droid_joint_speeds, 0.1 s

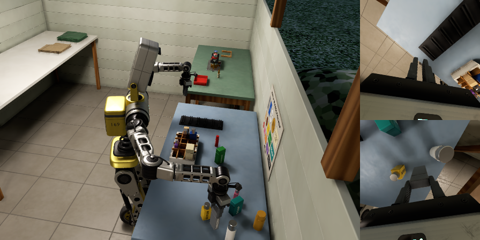R joints 114 81 -117 74 -85 87 -26, 396 -572 155, 0 0 -100, 31 -95 0, 45. L joints 110 83 -103 97 -86 96 29, 389 460 196, 0 0 -100, 25 -97 0, 13. Torso joints 464. Base. Camera 86 -1414 1189, 12 83 -54, 99 -12 5

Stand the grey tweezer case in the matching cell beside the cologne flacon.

[0.63, -0.04, -0.03, 0.41, 0.01, 0.56, 0.28, 0.71, -0.01, 0.00, 0.00, 0.00, 0.00, -0.01, 0.00, 0.88, 0.004, 0.000, 0.000, 0.00]
